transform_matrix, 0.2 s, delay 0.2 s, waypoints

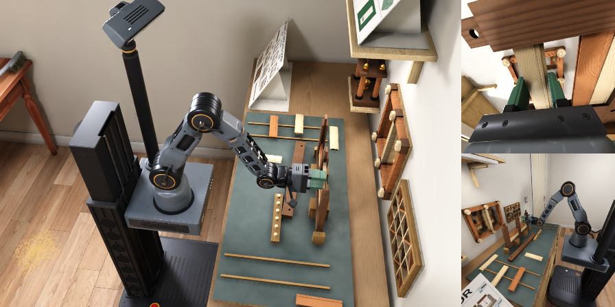R 601 21 207, 100 1 1, 1 0 -100, 35. Base. Camera 477 -956 1322, -13 68 -72, 99 16 -3
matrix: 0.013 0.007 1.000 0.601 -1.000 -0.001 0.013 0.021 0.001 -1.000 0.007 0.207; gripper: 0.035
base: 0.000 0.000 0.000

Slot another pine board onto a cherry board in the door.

matrix: 0.012 -0.003 1.000 0.601 -1.000 0.001 0.012 0.021 -0.001 -1.000 -0.003 0.179; gripper: 0.045
base: 0.000 0.000 -0.001
